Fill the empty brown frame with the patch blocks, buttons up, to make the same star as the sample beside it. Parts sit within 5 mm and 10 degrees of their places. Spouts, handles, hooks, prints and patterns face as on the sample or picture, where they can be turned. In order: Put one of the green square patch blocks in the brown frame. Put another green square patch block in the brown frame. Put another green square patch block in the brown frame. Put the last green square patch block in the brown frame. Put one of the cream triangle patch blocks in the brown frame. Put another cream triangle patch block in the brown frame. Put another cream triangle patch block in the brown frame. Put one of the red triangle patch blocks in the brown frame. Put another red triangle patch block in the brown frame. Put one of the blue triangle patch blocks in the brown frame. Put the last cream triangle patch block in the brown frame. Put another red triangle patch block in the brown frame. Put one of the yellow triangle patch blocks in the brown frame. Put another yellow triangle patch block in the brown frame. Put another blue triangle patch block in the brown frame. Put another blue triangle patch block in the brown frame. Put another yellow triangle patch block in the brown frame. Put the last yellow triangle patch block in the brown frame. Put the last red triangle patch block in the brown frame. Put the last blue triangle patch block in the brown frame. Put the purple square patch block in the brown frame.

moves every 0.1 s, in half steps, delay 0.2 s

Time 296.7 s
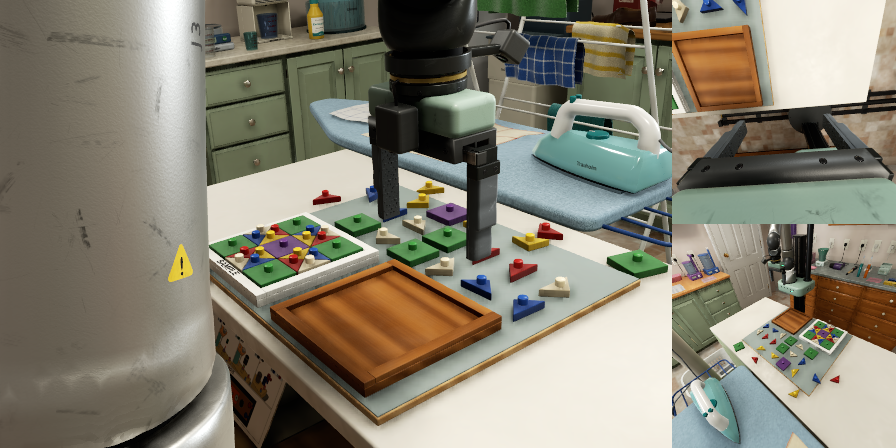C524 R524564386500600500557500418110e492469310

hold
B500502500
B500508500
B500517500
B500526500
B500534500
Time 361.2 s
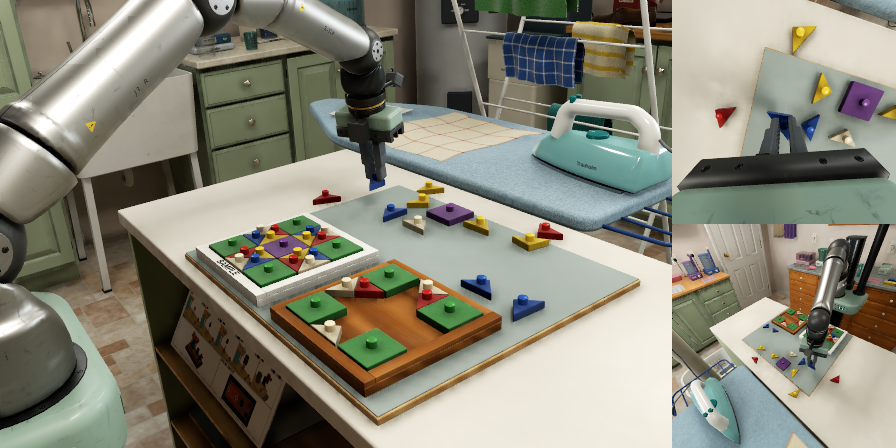C524 R516602528509599511580500440012e461507452

R509500391500528502500
R507502392498530500500
R507500392498530500500
R507500394500528502500
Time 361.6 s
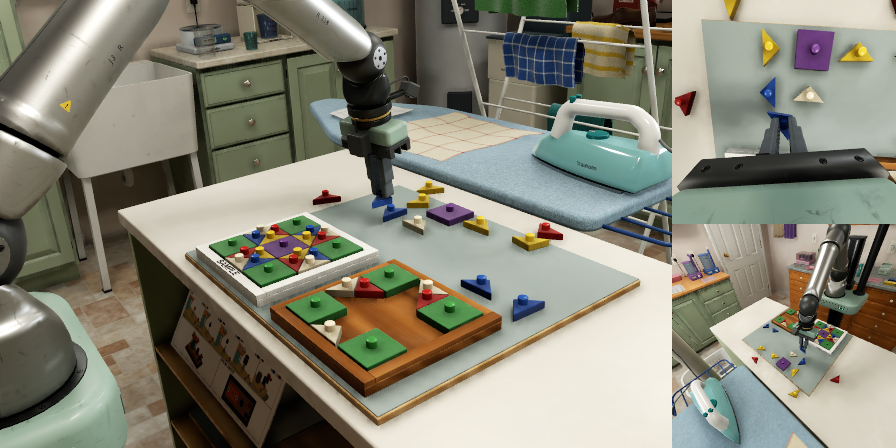C524 R518601504511599510564500424012e458494441

R509500391500528502500
R509500393500530500500
R509500393500530500500
R507500392498530500500
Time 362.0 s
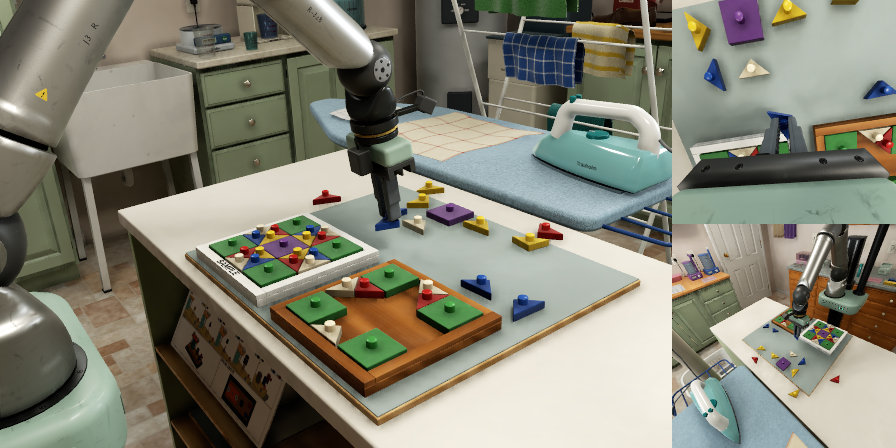C524 R520601479512599507546500411012e456487431

R508500390498528500500
R507500401500528500500
R507504415500528502500
R505508441500524502500
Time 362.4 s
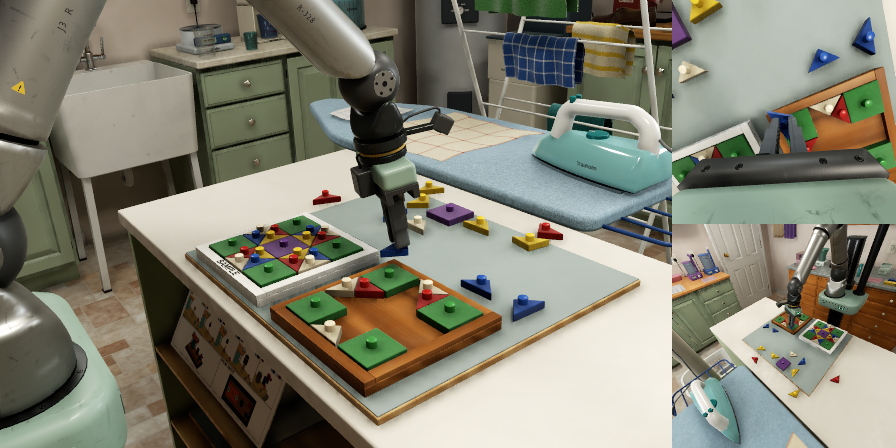C524 R522601456514599504524500403012e454482422

R502508469500516500500
R501506488
R500504498
hold
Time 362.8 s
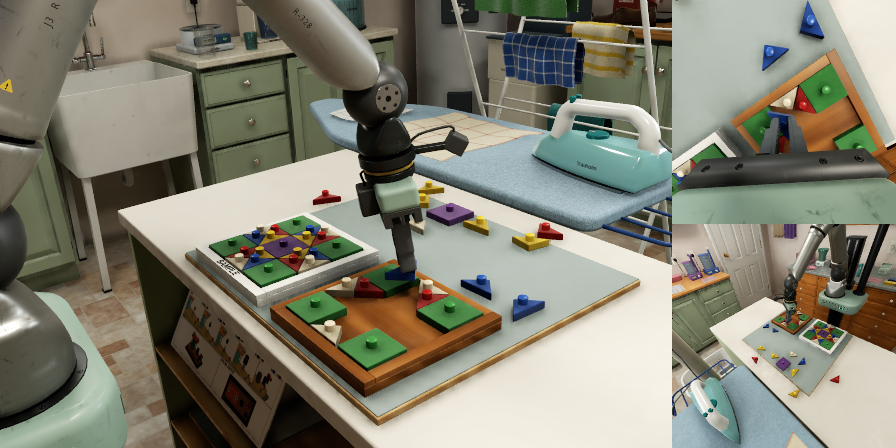C524 R522603444514599502509501400012e454481420

hold
hold
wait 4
R500510502
R500522502
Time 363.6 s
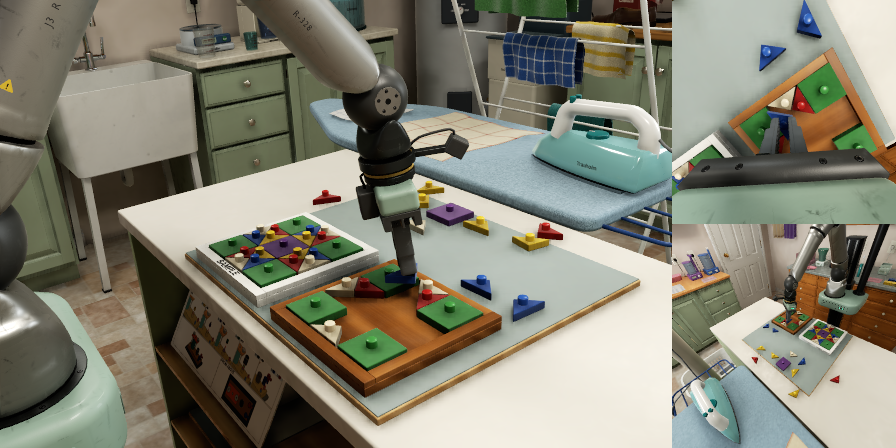C524 R522603444514599502509500400012e454481420

R503526503498500500500
R503526503
R503520505
R503510503500500500516
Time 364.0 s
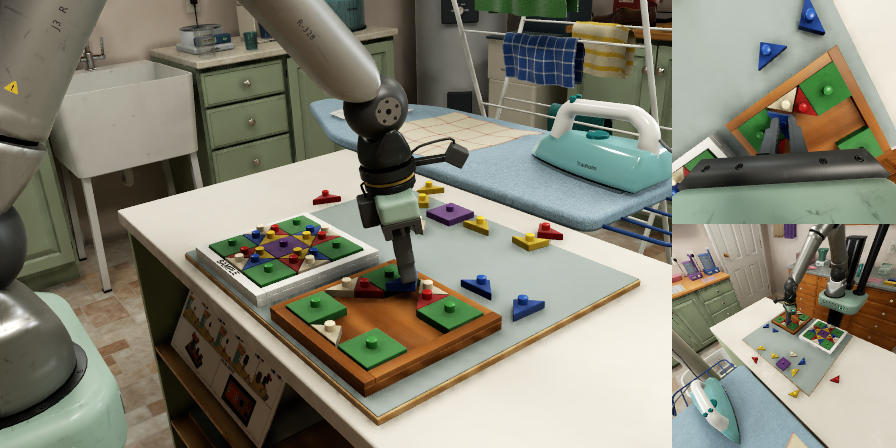C524 R523608445514599501509500400012e457484423

R501504502
hold
hold
R500498500
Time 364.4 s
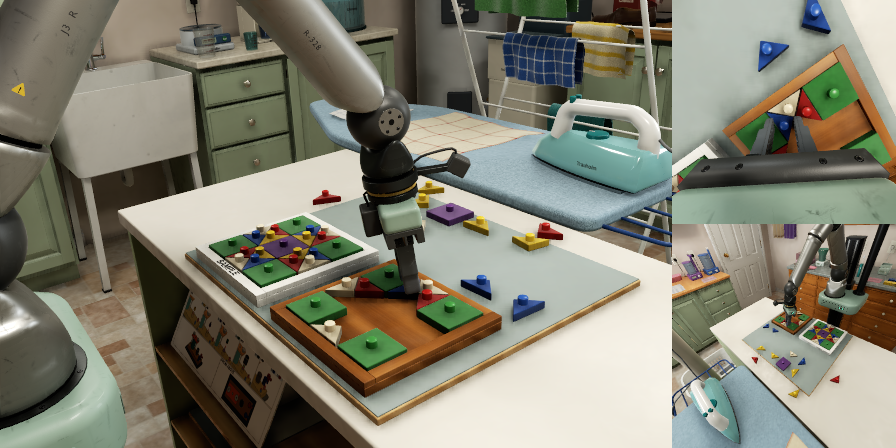C524 R523610446514599501509499400028e458485424

R500488500500502500500
R500478506
R503470528501508502500
R507468551500514506500
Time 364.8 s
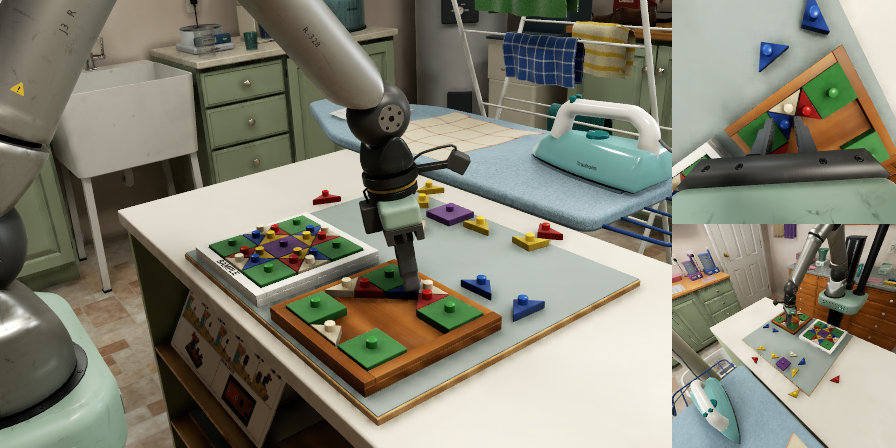C524 R523607446514599501508500400028e457484423

R510478573500516506500
R513492586501518504500
R513500592501518504500
R513502594500518506500
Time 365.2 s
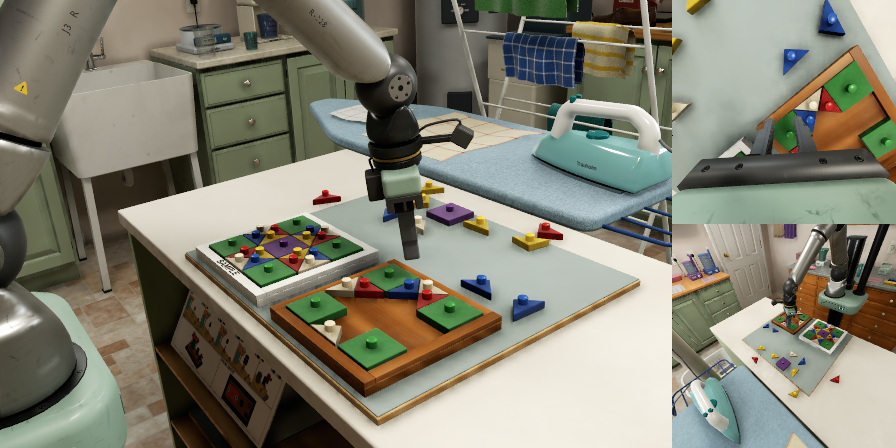C524 R525602461510599500496500400028e457487430

R513500594501518504500
R513500594503516505500
R513500594503516505500
R513504592501518504500
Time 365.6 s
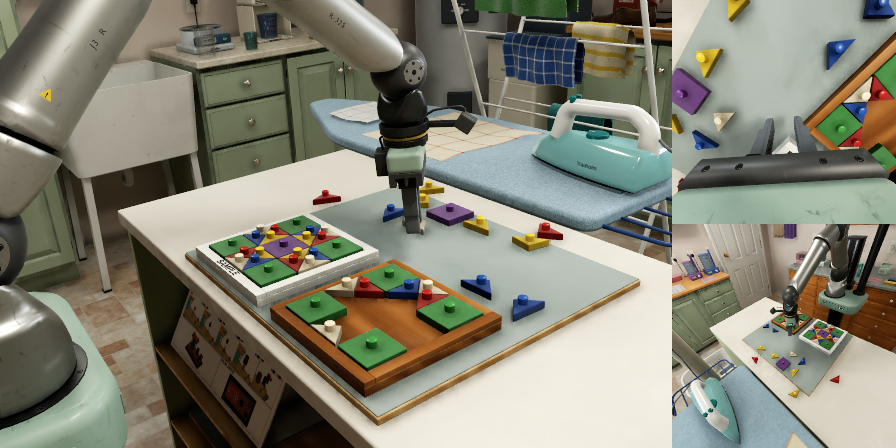C524 R528602482506600499483500402028e460496442

R512514588501518504500
R513524580503516505500
R509528560501514504500
R505522536501512502500
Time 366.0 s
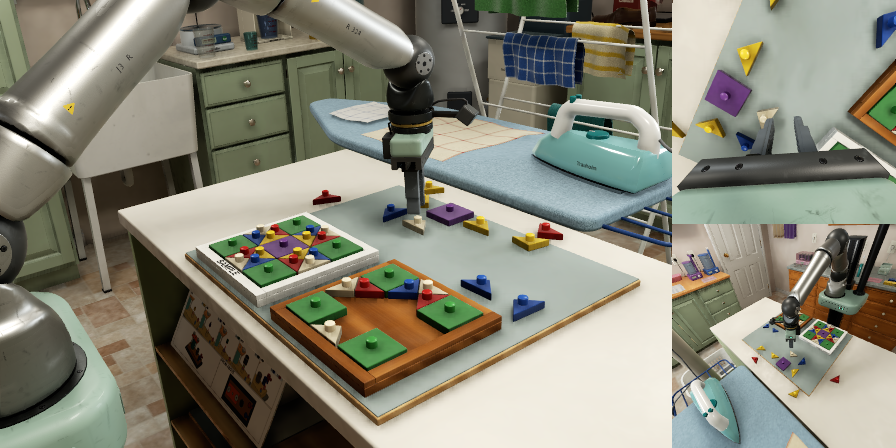C524 R531605502502600500470500405028e464510452

R502512517
hold
R500500500500500500500
hold
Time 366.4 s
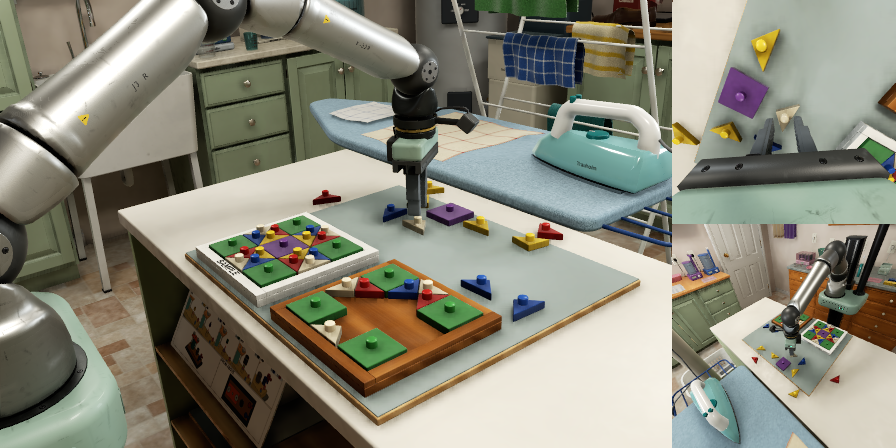C524 R531608507500600500464500407028e466515455

hold
hold
hold
R500500498
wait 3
R500510498
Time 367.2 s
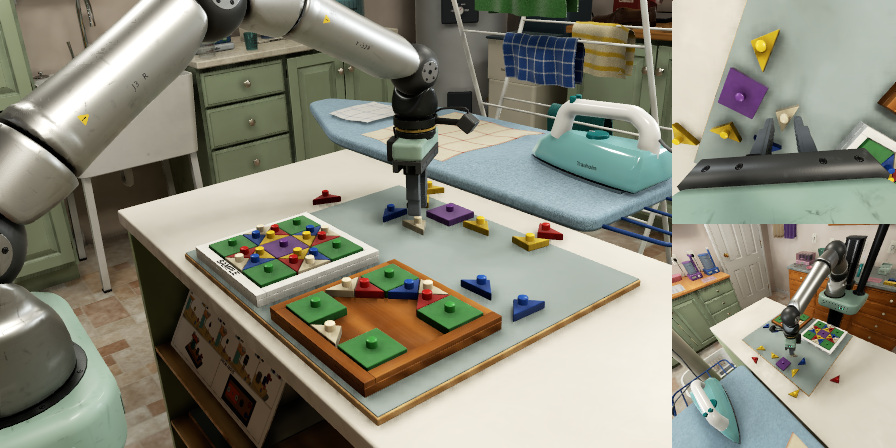C524 R532608507500600500464500407028e466515455

R500522498
R500524500
R500518500
hold
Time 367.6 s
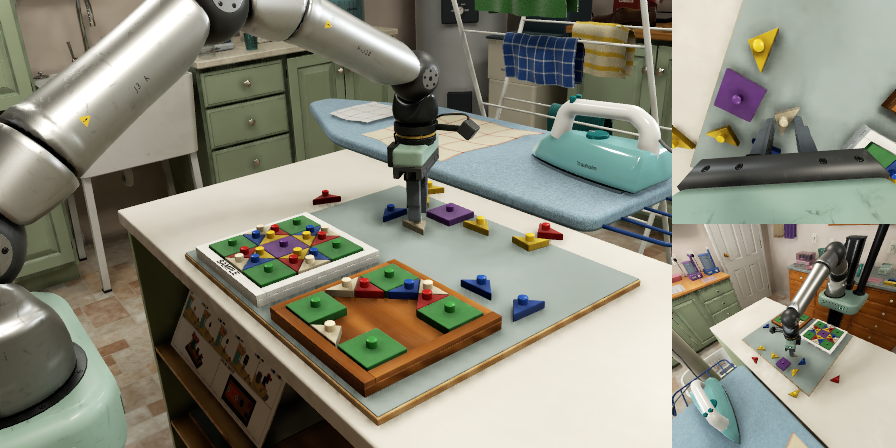C524 R532612506500600500464500407028e466516456

hold
R500500500502500500472
hold
hold
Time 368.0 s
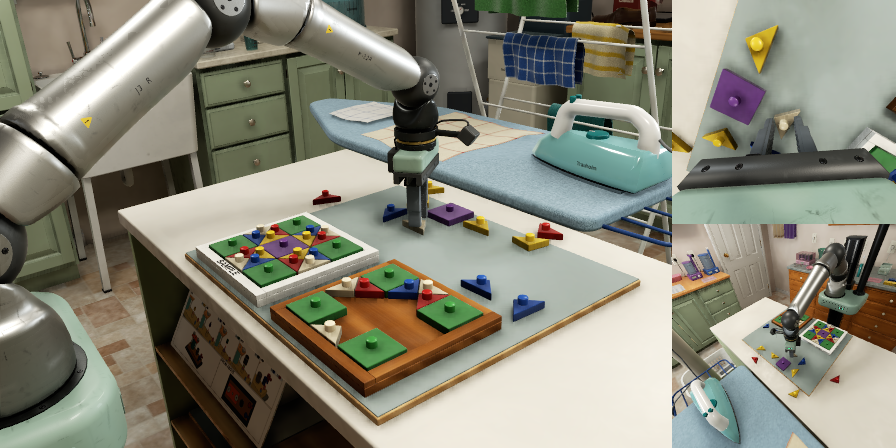C524 R532613506500600500464500407017e467517455

hold
R498498500
R500486494500492500500
R498472485500484500500
R495452462500474500500
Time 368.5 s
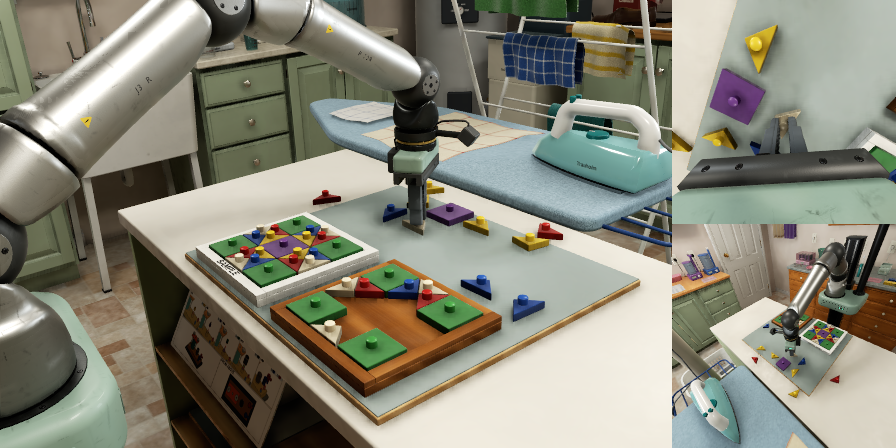C524 R532612506500600501467501406012e466516455

R495440439498466500500
R495448424498464501500
R493470422500462502500
R491486421500462500500
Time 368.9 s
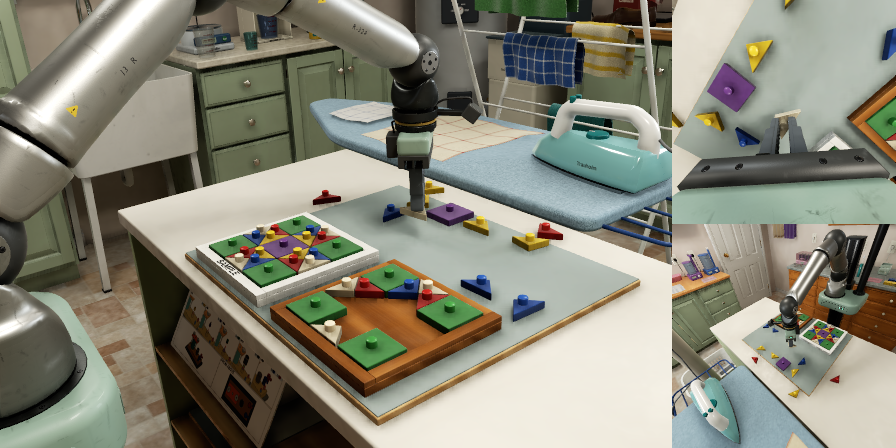C524 R531601494500600500490500401012e464503446

R492494419500464500500
R493500422500462500500
R494500420498462500500
R493500422498462500500
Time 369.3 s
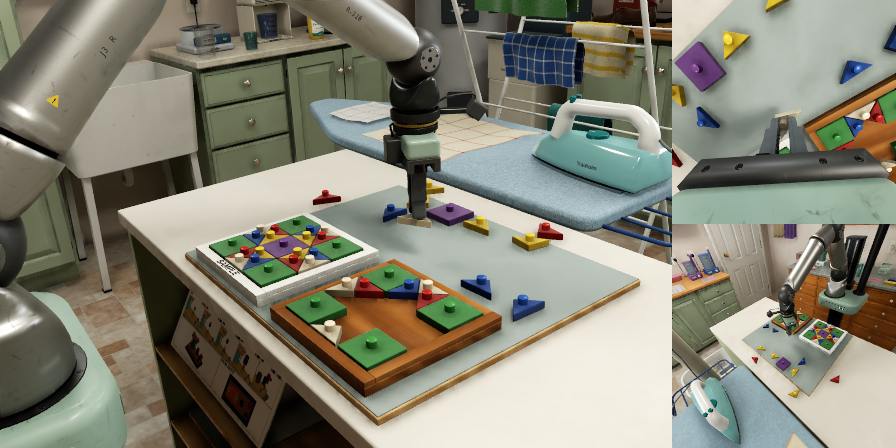C524 R529599476500600501519501402012e463494434

R493500422500462502500
R494500420500464502500
R494500420500464500500
R491500421500462500500
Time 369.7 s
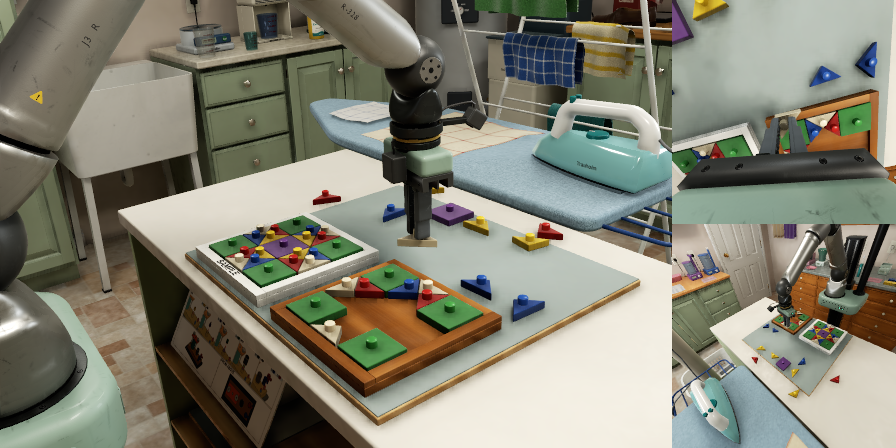C524 R528599458500600500546500411012e463488424

R494500420500462500500
R494500420500462500500
R494500420500462500500
R492498419498462500500
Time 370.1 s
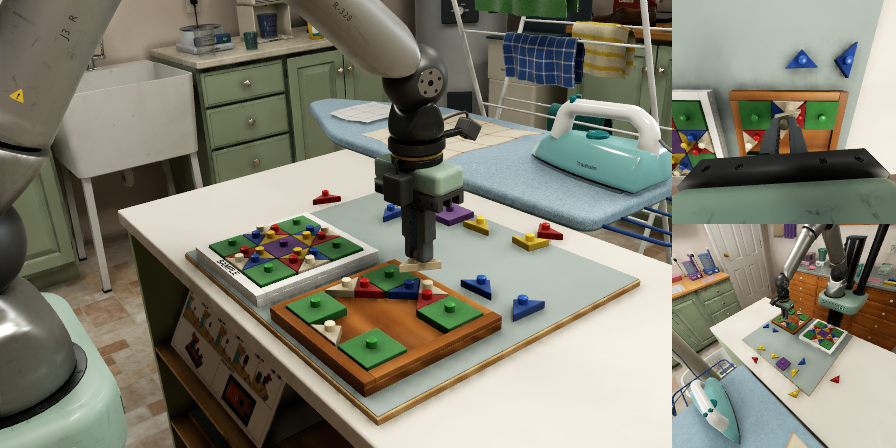C524 R526599440500600501570500429012e461483413

R491500421498464500500
R493508430500464502500
R495518439500464502500
R498520460500472500500
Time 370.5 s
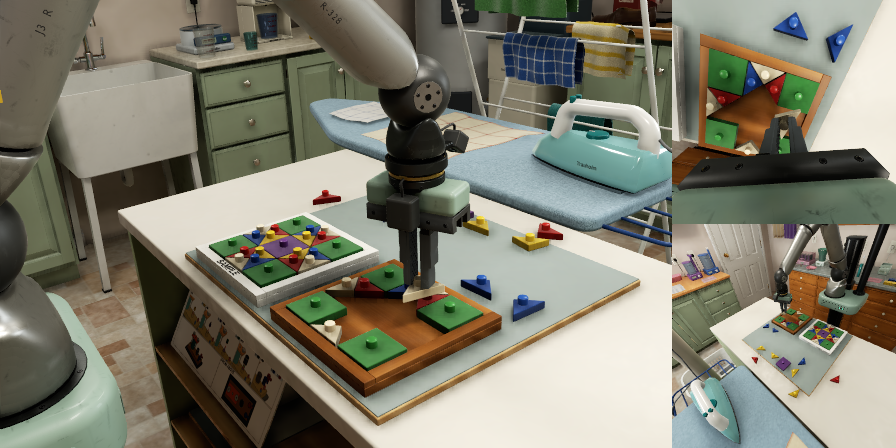C524 R524600423500600500588500452012e460480404

R497516479500482500500
R498510491498490500500
R500504498
hold
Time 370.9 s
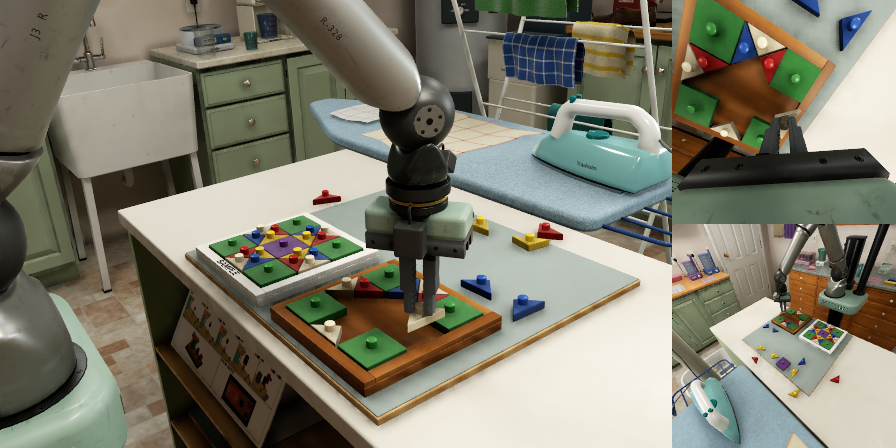C524 R524603417500600500594500466012e462481401

hold
R500512500502500500500
R502522500
R504526501
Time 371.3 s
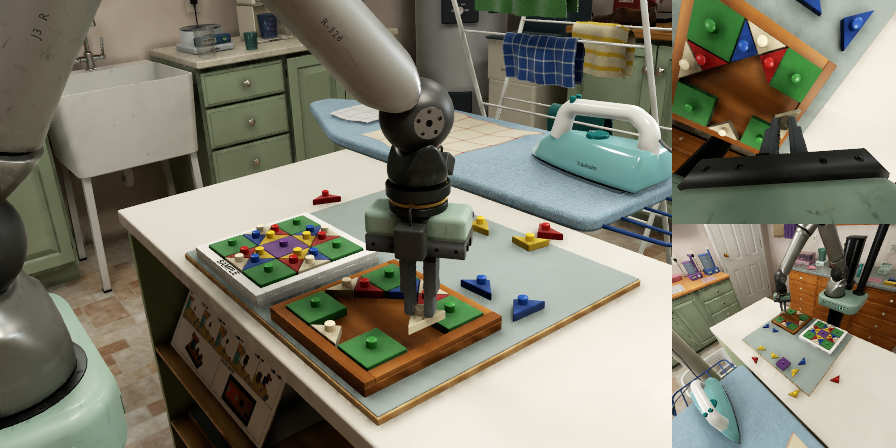C524 R524604417500600500594500466012e463481401

R502524499
R500520498
R502512499500500500516
hold
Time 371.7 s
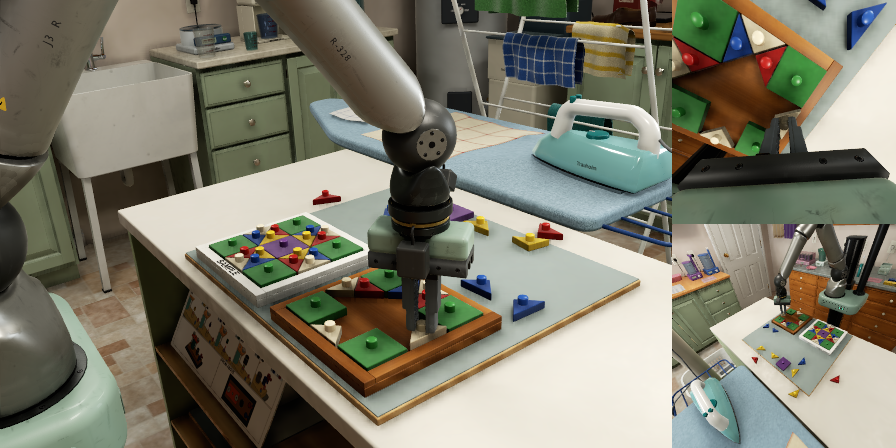C524 R524610417500600500594501466012e466484401

hold
hold
R500498500500502498500
R505490505500506498500
R512478518503510497500
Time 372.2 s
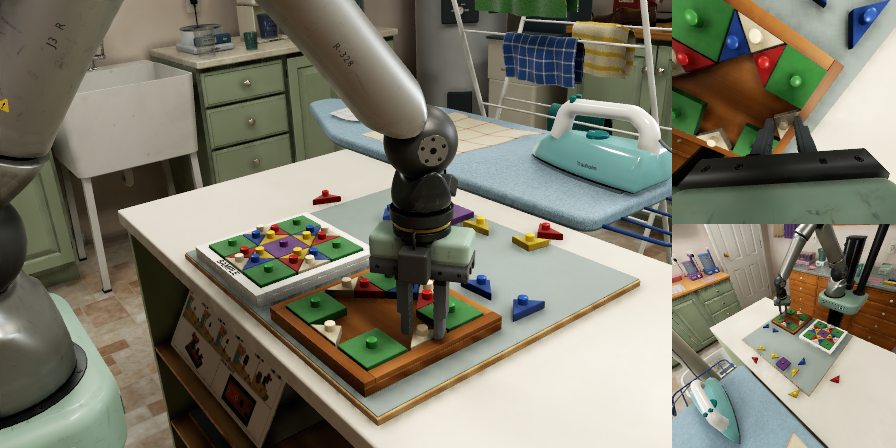C524 R525610417500600500594500466028e466484401

R530470543505518495500
R547466568506526493500
R559478583506530491500
R564492589509530490500
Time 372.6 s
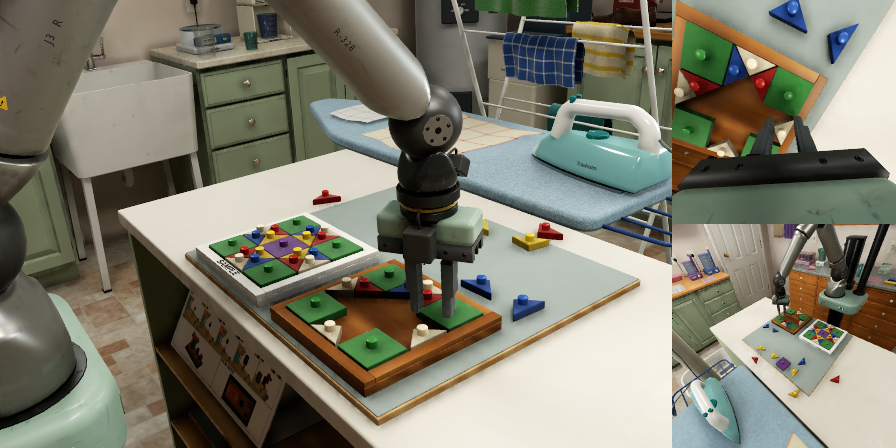C524 R531604426504600503588498453028e465484405

R564500589508528492500
R564502589506530491500
R563500591507530489500
R564500589509528490500
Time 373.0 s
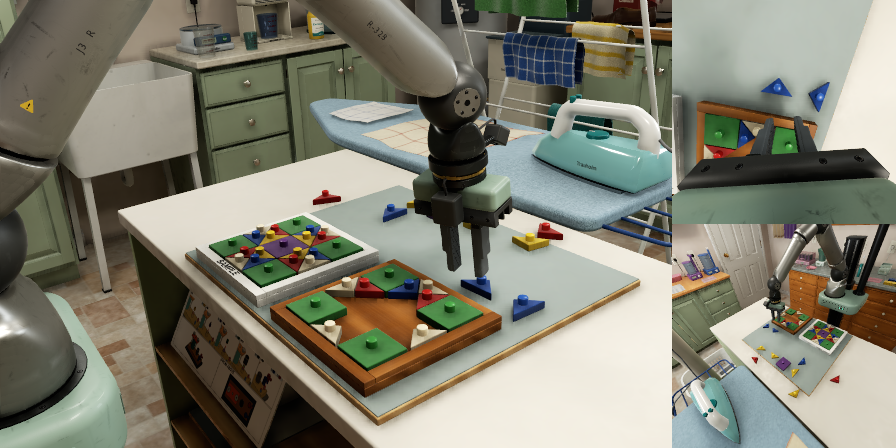C524 R545603446512599507575496434028e471491415

R564500589509528490500
R566500587507530489500
R564500589507530489500
R564500589509528490500
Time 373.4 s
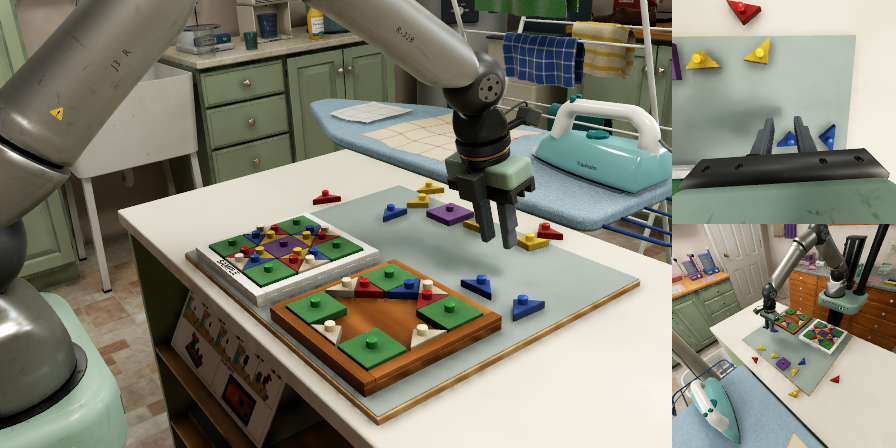C524 R560603466521597509558495419028e476501428

R564502587509528490500
R565508585506530491500
R563524584506530491500
R557536577509528490500
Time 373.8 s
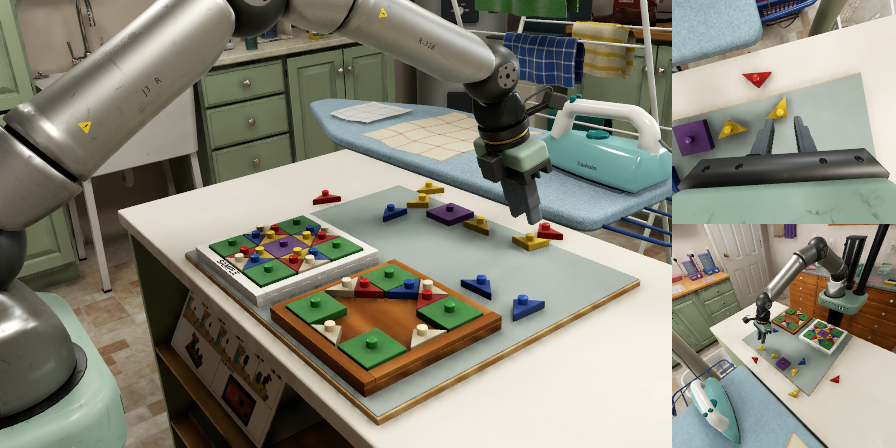C524 R574604485529595508538497407028e481518441

R542532554506524491500
R526522534504518493500
R514510516503510495500
hold
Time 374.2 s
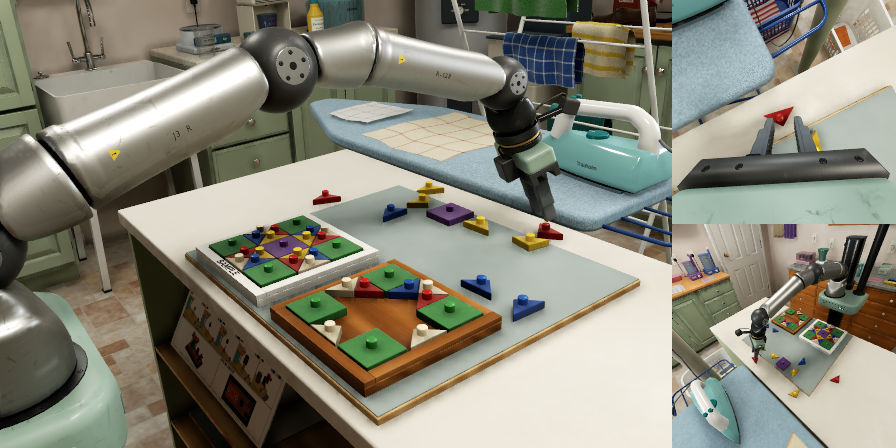C524 R583610498536593506520499402028e486539448

hold
hold
R500512498
R500522498
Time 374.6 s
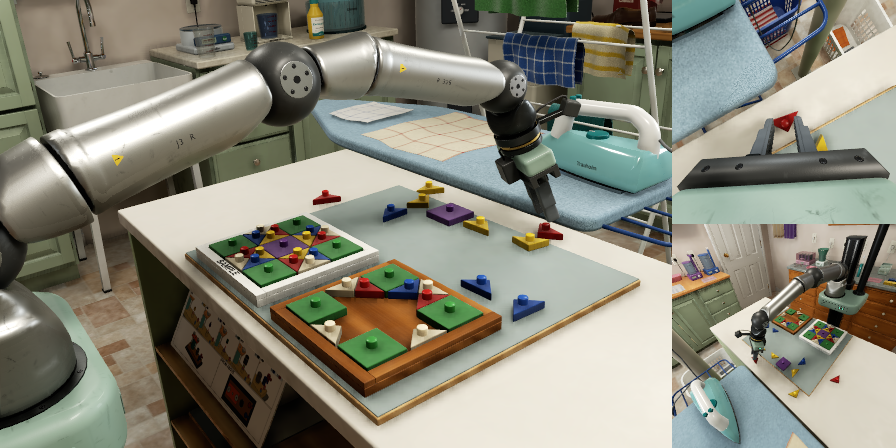C524 R583610499537593507518500402028e486540448

R500524498
R500518500
R500510500
hold
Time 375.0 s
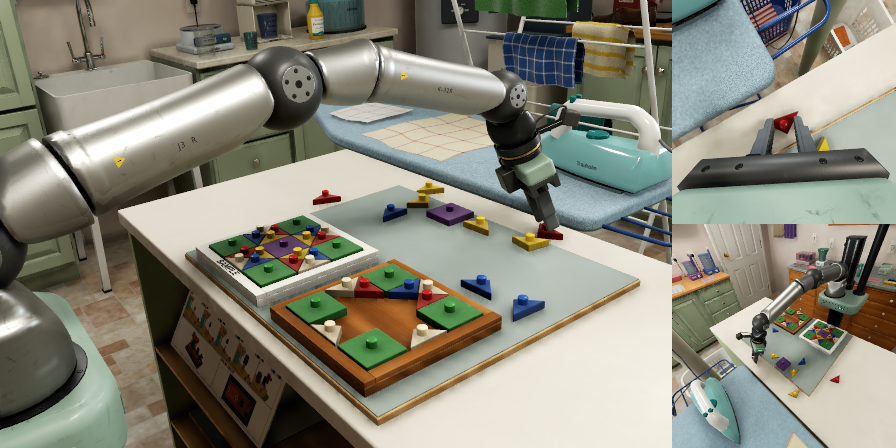C524 R584615499537593507518500402028e486542448

hold
R500500500500500500472
hold
hold
hold
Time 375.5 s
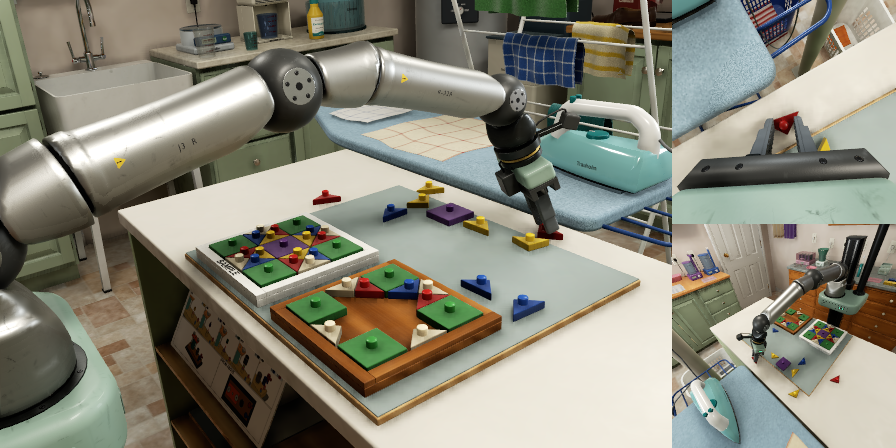C524 R584615499537593507518500402012e486542448

R497492497500496500500
R491480494500490500500
R478458482500480500500
R459438465500470500500
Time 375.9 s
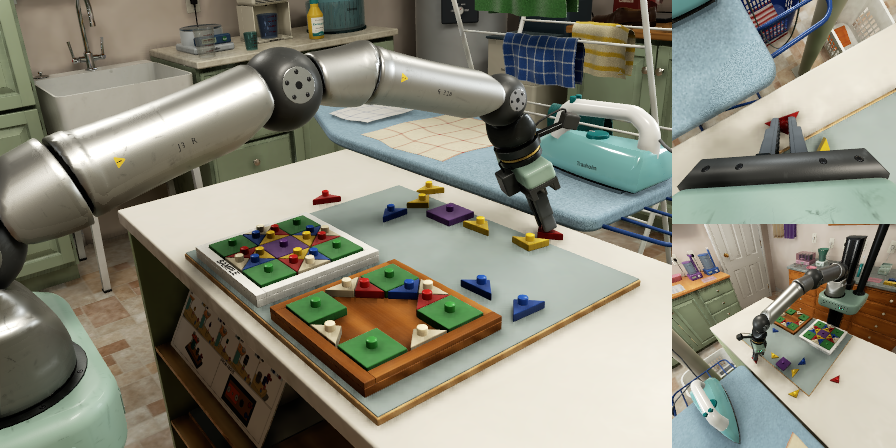C524 R583614498537593508521500402012e486538448

R442432452500464500500
R433444448500462502500
R429466447500462502500
R430486445500462502500
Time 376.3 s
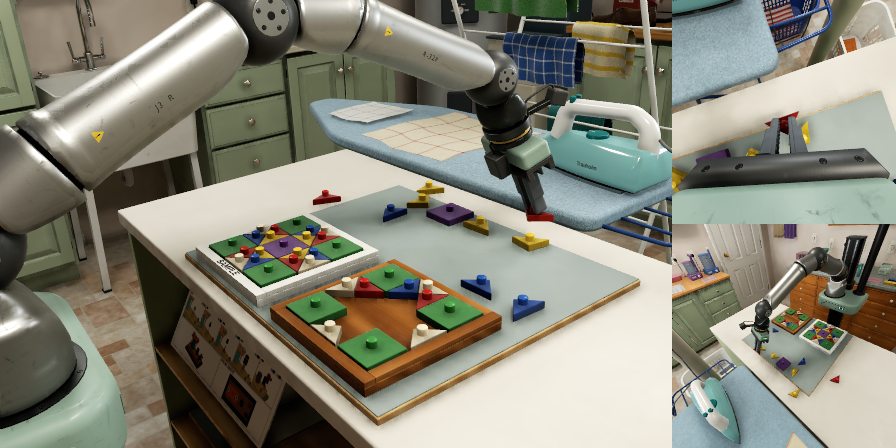C524 R573601490535592516543500410012e478511438

R430498443500462502500
R432502443500462502500
R432500445500462502500
R432500445500462502500
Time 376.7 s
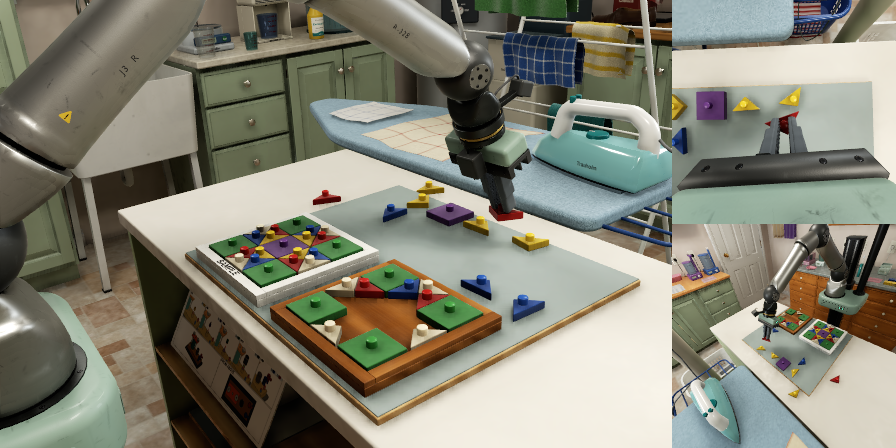C524 R558598478528592525568500426012e474496422

R432502443500462500500
R430502443500462502500e482468435
R430500443500462502500
R432500445500462502500
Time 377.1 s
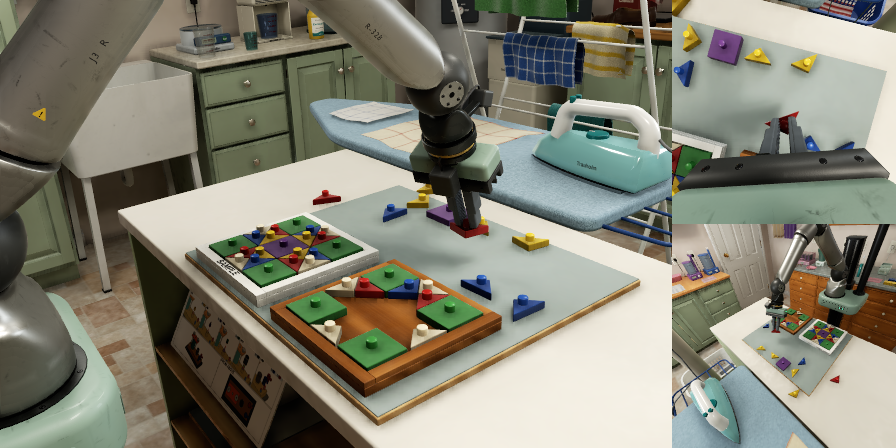C524 R542598465520593532586499449012e470487406

R432500443500462500500
R430500443500462500500
R430500443500462502500
R431502441500462502500
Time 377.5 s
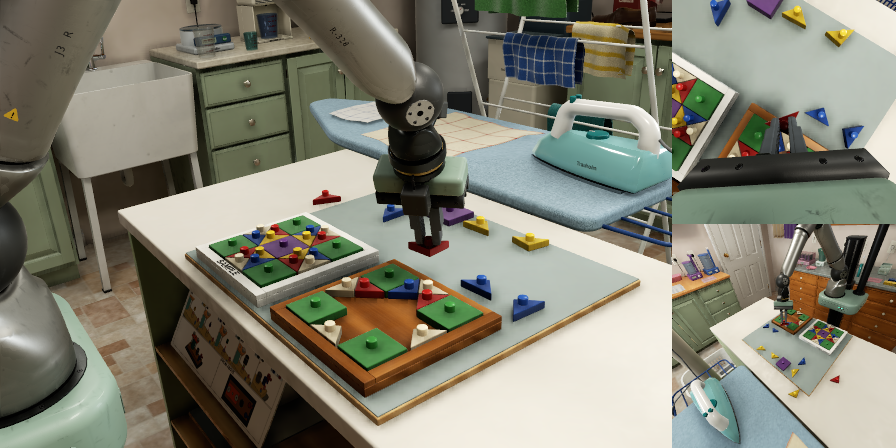C524 R527598452510593536597499476012e465482392

R431502441500462502500
R430500443500462500500
R433504446500462500500
R441512450500462502500
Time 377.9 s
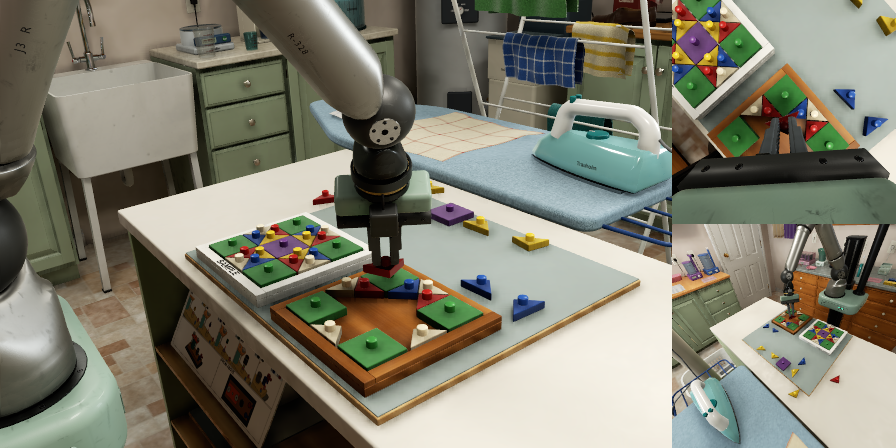C524 R511598439498593537600500505012e458479382

R454518461500468502500
R475520477500476500500
R488516491500486500500
hold
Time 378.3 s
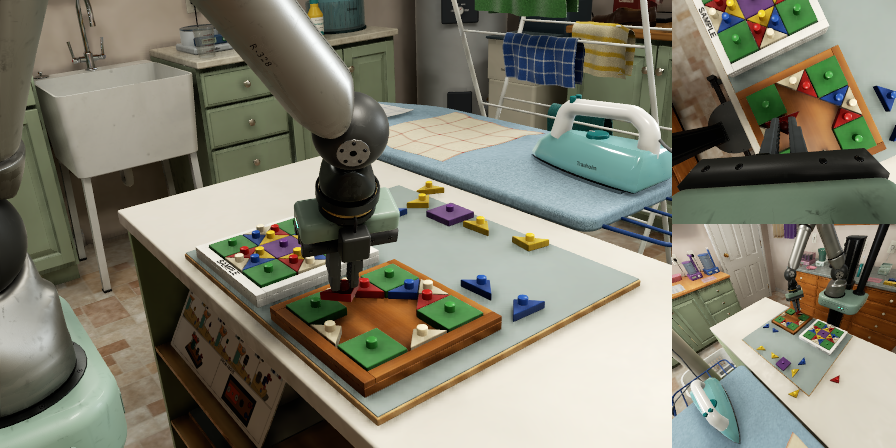C524 R500601429489593536595500530012e457479376

hold
hold
hold
R500510500
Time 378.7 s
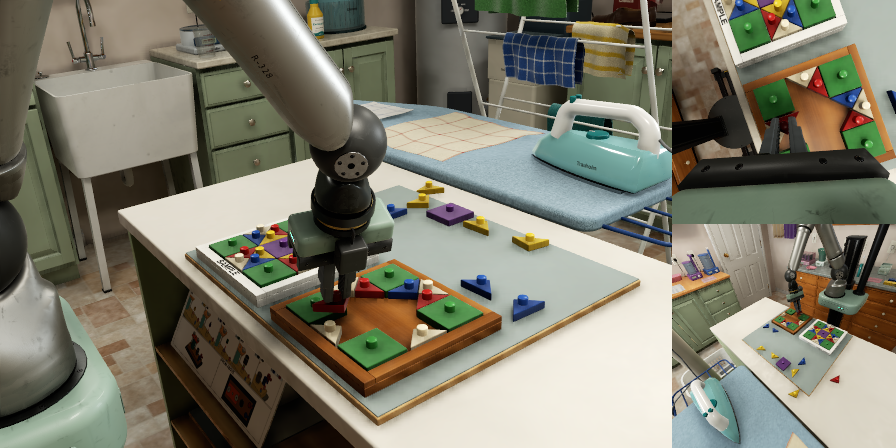C524 R499602429487593535594500534012e457479376

R498522500
R496528499
R496526499
R496518499
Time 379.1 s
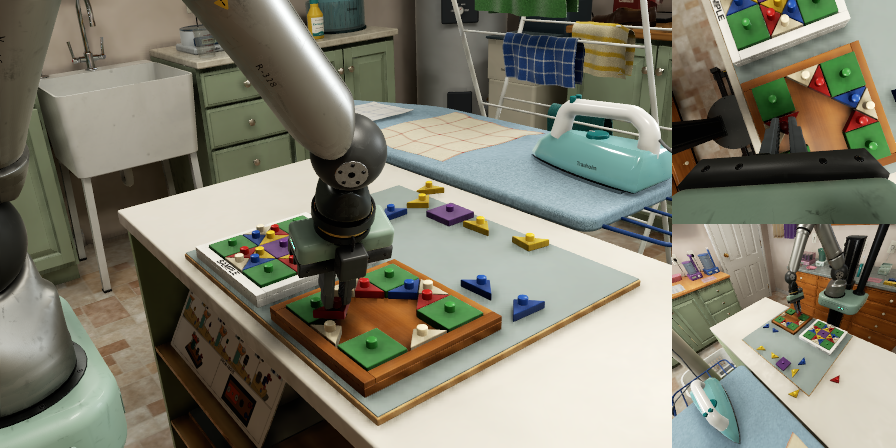C524 R498606429487593535594500534012e460481375

R496510499
R498504500
R500502500
hold
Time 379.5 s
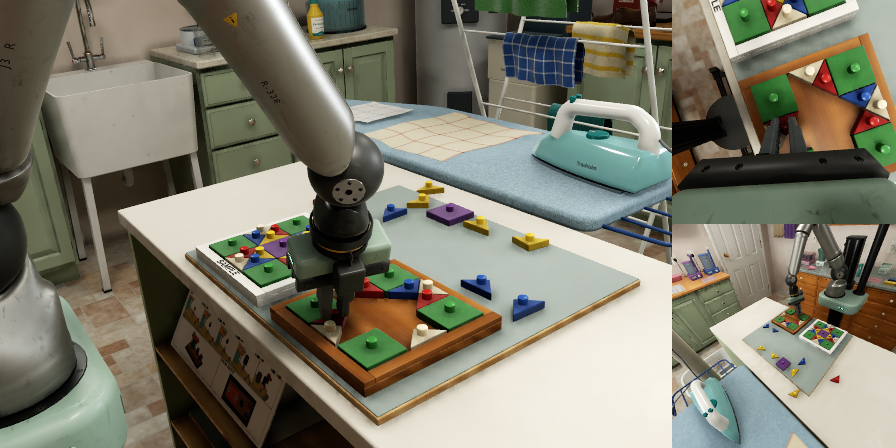C524 R498609429487593535594500534012e462482375

hold
R500500500500500500516
hold
hold
hold
